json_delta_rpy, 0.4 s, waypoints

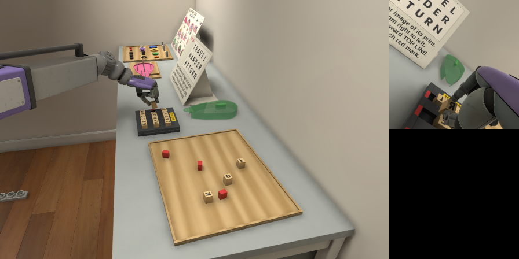R 736 430 902, 22 -8 -97, 90 -37 23, 0, tips 15 33 122, 16 64 122, 6 33 73, -8 28 67, -17 31 59. Base. Camera 329 -473 1385, 47 70 -53, 83 -55 1

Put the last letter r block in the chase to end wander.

{"arm": {"position": {"x": -1.2, "y": 13.2, "z": -9.2}, "rotation": {"roll": 0.4, "pitch": -0.5, "yaw": 1.4}, "thumb": {"thumb_x": 0.9, "thumb_y": 7.9, "thumb_z": -2.3}, "index": {"index_x": 0.5, "index_y": -5.3, "index_z": -0.8}, "middle": {"middle_x": 0.0, "middle_y": 0.1, "middle_z": 0.0}, "ring": {"ring_x": -0.3, "ring_y": -0.2, "ring_z": -0.7}, "little": {"little_x": 0.7, "little_y": 0.2, "little_z": 0.9}}}
